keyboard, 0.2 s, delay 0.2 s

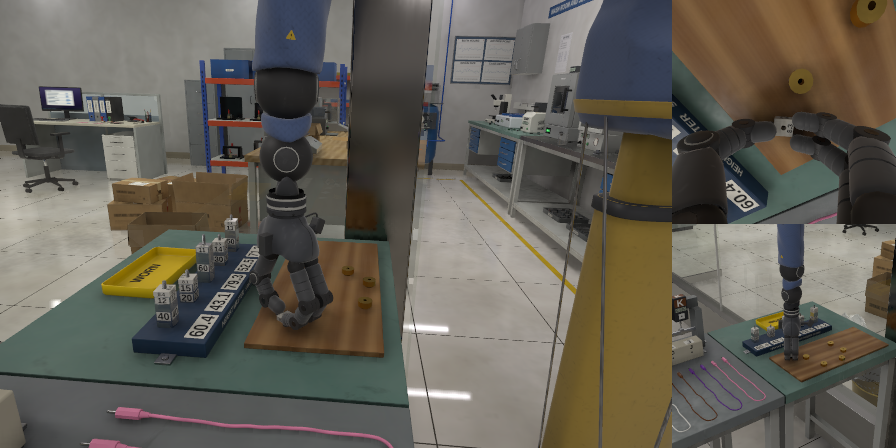R -71 356 602, 0 100 -1, 76 0 -65, 17, tips 0 -21 159, 15 19 160, -15 18 160. Base. Camera 373, 1 31 95, 100 -3 0

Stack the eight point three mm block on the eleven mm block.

> a12 r23 w8 q3 x15 thumb 0 1 -1 index 0 -1 -1 middle 0 -1 -1
